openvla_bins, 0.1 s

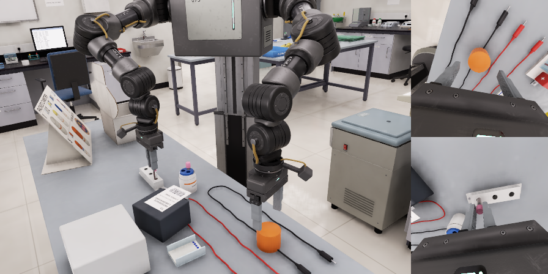R -179 93 1090, 6 92 39, -56 -29 77, 15. L 152 190 788, 7 92 38, -65 33 -69, 85. Base. Camera 580, -6 -92 -38

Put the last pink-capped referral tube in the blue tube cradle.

128 119 124 128 128 128 28 128 128 128 128 128 128 197 128 128 128
